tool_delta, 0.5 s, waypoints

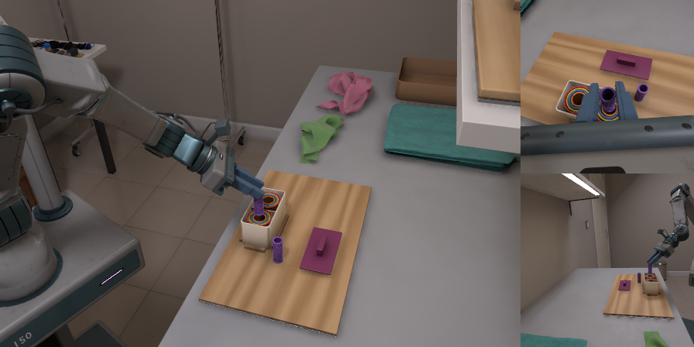R -29 605 777, 78 62 2, 3 0 -100, 21. Camera 761, -2 59 81, 100 4 0

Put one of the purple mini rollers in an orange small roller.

R491499507499500499494
